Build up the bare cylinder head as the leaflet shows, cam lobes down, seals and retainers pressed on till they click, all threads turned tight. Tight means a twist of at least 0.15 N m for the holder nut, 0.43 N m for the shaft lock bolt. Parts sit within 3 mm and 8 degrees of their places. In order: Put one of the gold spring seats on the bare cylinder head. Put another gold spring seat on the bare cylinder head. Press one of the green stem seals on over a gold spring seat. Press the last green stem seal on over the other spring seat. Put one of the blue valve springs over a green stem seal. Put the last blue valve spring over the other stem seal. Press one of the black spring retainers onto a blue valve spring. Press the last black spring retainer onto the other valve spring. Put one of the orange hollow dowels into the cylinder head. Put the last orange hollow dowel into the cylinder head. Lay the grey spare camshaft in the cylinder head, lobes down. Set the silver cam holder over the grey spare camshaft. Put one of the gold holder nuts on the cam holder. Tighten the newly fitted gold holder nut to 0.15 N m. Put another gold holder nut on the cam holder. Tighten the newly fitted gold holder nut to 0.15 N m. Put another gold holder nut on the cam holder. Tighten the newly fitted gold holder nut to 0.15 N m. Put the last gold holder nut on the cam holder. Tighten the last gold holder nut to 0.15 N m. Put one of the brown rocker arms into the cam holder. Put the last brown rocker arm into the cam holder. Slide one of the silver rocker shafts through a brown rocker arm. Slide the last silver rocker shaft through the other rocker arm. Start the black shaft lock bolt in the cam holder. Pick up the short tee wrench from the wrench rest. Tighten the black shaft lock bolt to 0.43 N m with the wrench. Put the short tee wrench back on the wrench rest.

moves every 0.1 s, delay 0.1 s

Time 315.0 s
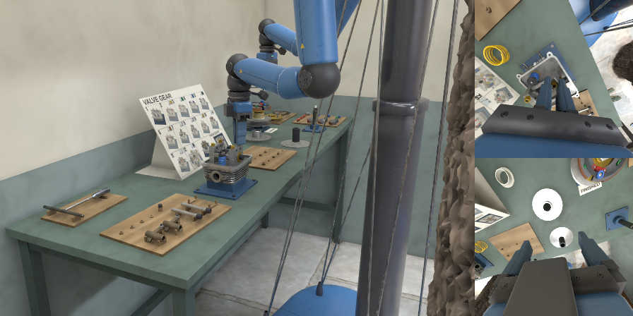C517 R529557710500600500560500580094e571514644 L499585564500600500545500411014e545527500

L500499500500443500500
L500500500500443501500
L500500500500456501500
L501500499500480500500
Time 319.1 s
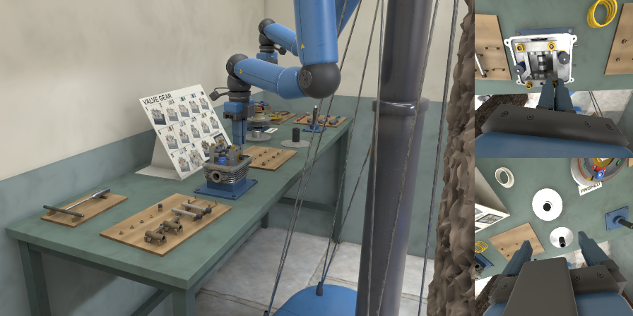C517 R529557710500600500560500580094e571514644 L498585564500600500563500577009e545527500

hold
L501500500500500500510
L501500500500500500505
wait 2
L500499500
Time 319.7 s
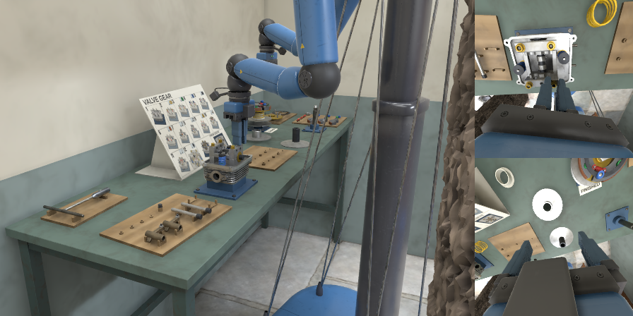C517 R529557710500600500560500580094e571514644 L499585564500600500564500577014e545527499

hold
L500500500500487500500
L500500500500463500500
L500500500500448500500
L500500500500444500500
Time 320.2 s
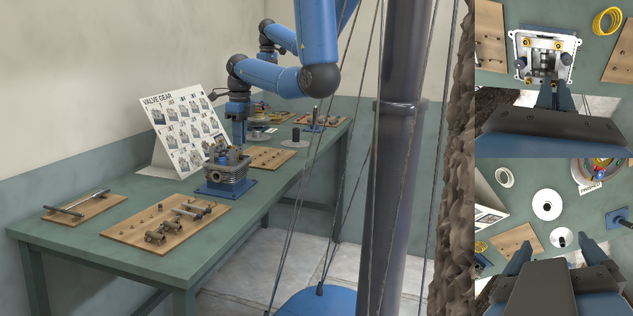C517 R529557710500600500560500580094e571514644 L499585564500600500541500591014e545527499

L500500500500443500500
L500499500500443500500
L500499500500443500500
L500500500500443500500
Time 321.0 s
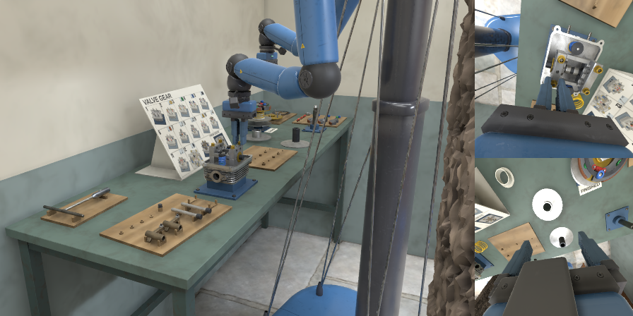C517 R529557710500600500560500580094e571514644 L499585564500600500403500526014e546527499

L500499500500443500500
L500499500500443500500
L500500500500443500500
L500500500500443500500
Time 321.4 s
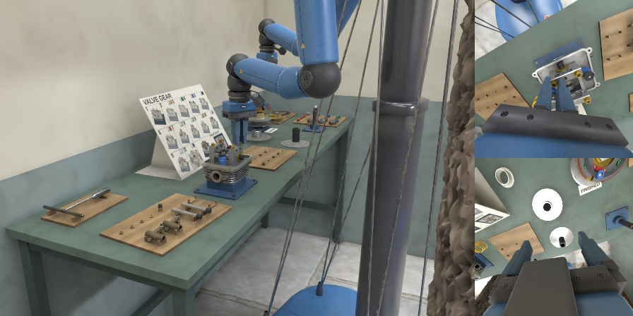C517 R529557710500600500560500580094e571514644 L499585564500600500425500434014e546527499

L500500500500443500500
L500500500500443500500
L501500500500443500500
L501500500500443500500
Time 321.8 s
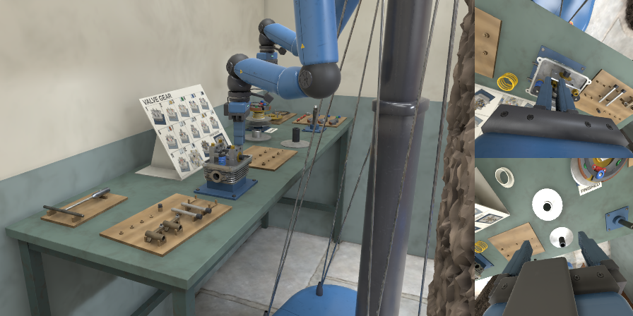C517 R529557710500600500560500580094e571514644 L498585564500600500492500400014e545527499

L500500499500443500500
L500499500500444500500
L500499500501444500500
L500500500501443500500
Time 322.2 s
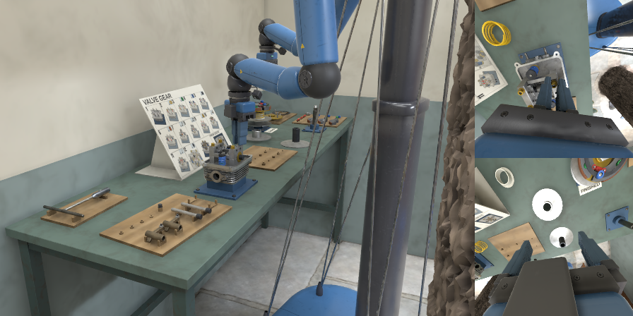C517 R529557710500600500560500580094e571514644 L499585564500600500571500430014e545527499

L500500500500456500500
L500500500500479500500
hold
hold
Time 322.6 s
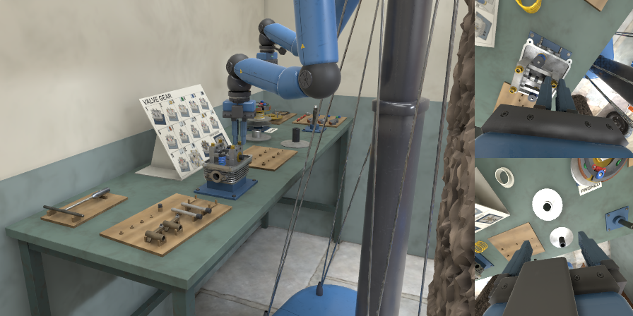C517 R529557710500600500560500580094e571514644 L499585564500600500599500484014e545527499

hold
L500499500500501500486
hold
L500500500500500500500
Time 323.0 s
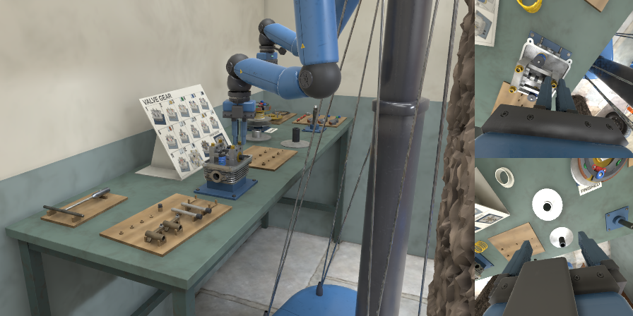C517 R529557710500600500560500580094e571514644 L499585564500600500599500484014e546527499

hold
hold
hold
L500500500500513500500
L500500500500536500500
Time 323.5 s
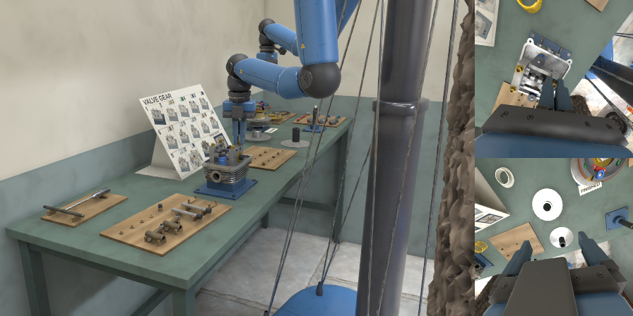C517 R529557710500600500560500580094e571514644 L499585564500600500598500481009e545527499

L500500500500551500500
L500500500500556500500
L500500500500557500500
L500500500500557500500
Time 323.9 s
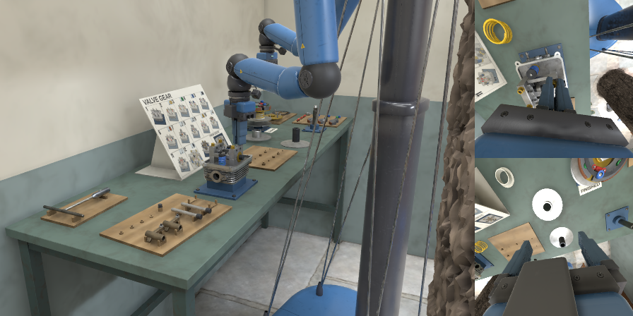C517 R529557710500600500560500580094e571514644 L499585564500600500557500418009e545527499

L500500500500557500500
L500500500500557500500
L500500500500557500500
L500500500500556500500
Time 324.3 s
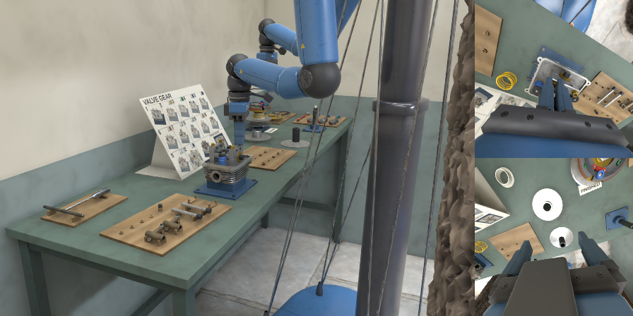C517 R529557710500600500560500580094e571514644 L499585564500600500474500403009e545527499

L500500500500557500500
L500500500500557500500
L500500500500557500500
L500500500500557500500
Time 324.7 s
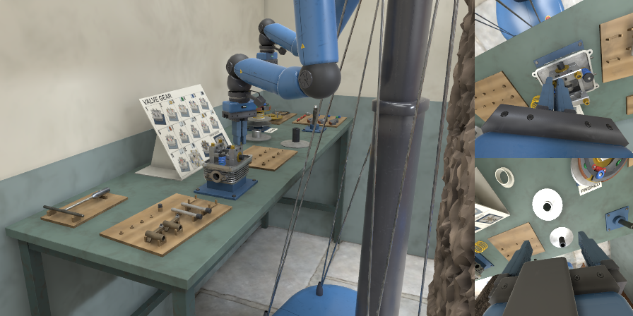C517 R529557710500600500560500580094e571514644 L499585564500600500409500458009e545527499

L500500501500556500500
L500500501500556500500
L500500501500557500500
L500500500500557500500
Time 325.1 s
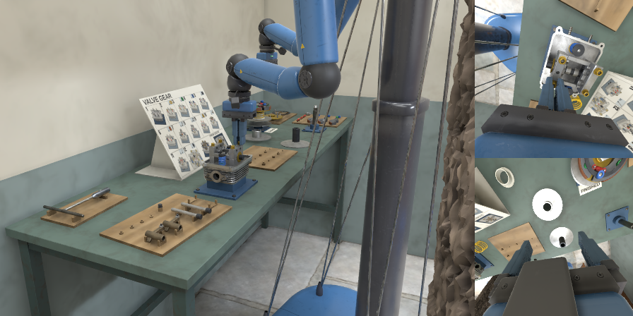C517 R529557709500600500560500580094e571514644 L498585564500600500409500542009e545527499

L500500500500557500500
L501500500500557500500
L501500500500557500500
L501500500500557500500
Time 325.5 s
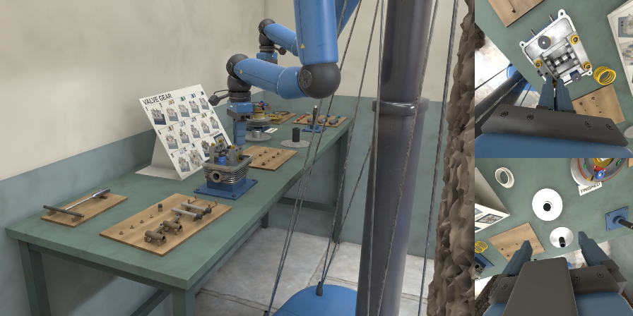C517 R529557710500600500560500580094e571514644 L498585564500600500474500597009e545527499

L501500500500557499500
L501500500500557499500
L501500500500544500500
L500500500500521500500
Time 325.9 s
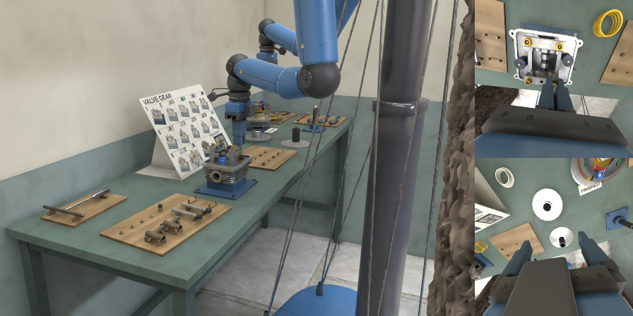C517 R529557710500600500560500580094e571514644 L499585564500600500555500584009e545527499

hold
hold
L500500500500501500510
L500500500500501500505
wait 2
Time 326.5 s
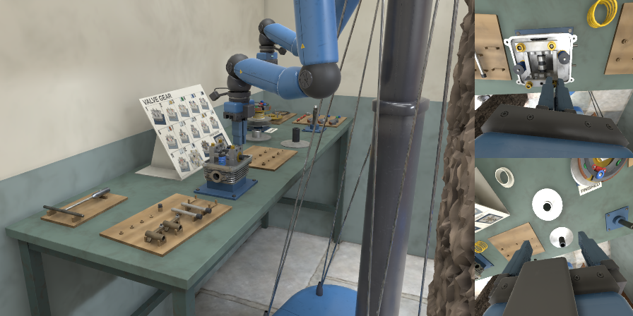C517 R529557710500600500560500580094e571514644 L499585564500600500563500578009e545527499

hold
hold
L500500500500497500500
L500500500500481500500
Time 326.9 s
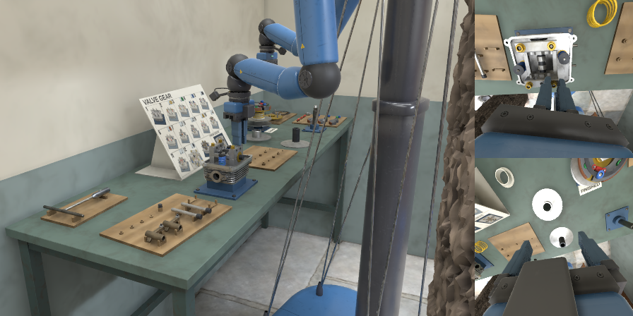C517 R529557710500600500560500580094e571514644 L499585564500600500563500578014e545527499

L500500500500463500500
L500499500500456500500
L500499500500455500500
L501500500500455500500
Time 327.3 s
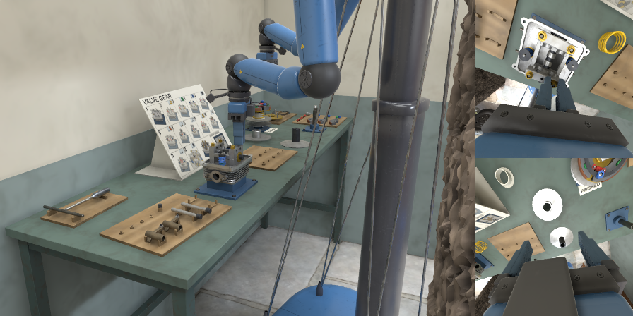C517 R529557710500600500560500580094e571514644 L498585564500600500513500599014e545527500

L501500500500458500500
L500500500500474500500
L500500500500491500500
hold
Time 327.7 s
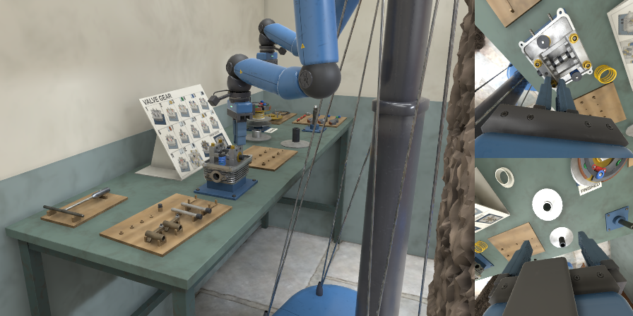C517 R529557710500600500560500580094e571514644 L499585564500600500465500594014e545527499

hold
L500500500500500500486
hold
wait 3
L500499500
